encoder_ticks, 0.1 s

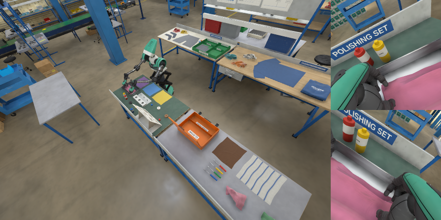R joints 60 17 -33 71 31 -69 26, 695 -117 30, 0 18 -98, 100 5 1, 20, tips 15 22 124, 15 70 125, 6 43 74, -10 41 64, -22 40 57. L joints 63 12 -39 66 29 -67 35, 704 69 32, 1 -22 -98, -100 -2 0, 18, tips 15 -24 125, 15 -70 126, 7 -43 73, -10 -42 62, -22 -39 59. Torso joints 198. Base. Camera 1342 1902 1656, -36 -52 -78, -72 68 -12
2727,2241,1669,2855,2403,1263,2343,20,15,22,124,15,70,125,6,43,74,-10,41,64,-22,40,57,2770,2189,1608,2798,2376,1286,2448,18,15,-24,125,15,-70,126,7,-43,73,-10,-42,62,-22,-39,59,198,0,0,2048

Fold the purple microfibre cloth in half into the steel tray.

2730,2241,1670,2856,2404,1258,2343,18,15,23,124,15,70,125,6,43,74,-10,41,65,-22,39,58,2772,2190,1609,2803,2377,1280,2449,18,15,-23,125,15,-70,126,6,-43,74,-10,-42,64,-21,-40,59,198,0,0,2048
